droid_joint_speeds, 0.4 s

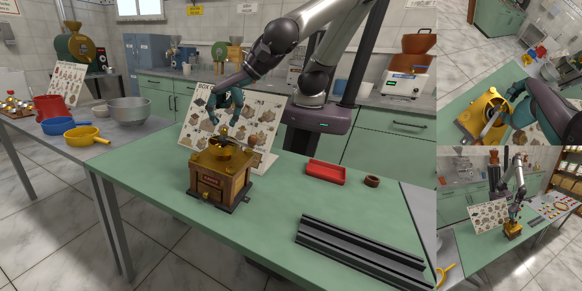R joints -31 32 -50 97 -11 41 74, 560 -145 237, 7 2 -100, 26 -97 0, 29, tips 15 25 124, 24 69 126, 6 69 125, -10 41 66, -22 39 59. Torso joints 667. Base. Camera 1017 100 419, -78 -44 -45, -51 86 4

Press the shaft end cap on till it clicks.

[0.12, 0.06, 0.04, -0.02, 0.04, -0.08, -0.06, 0.70, 0.000, 0.000, 0.000, 0.000, 0.000, 0.000, 0.000, 0.000, 0.000, 0.000, 0.000, 0.000, 0.000, 0.000, 0.000, 0.000, 0.000, 0.000, 0.000]
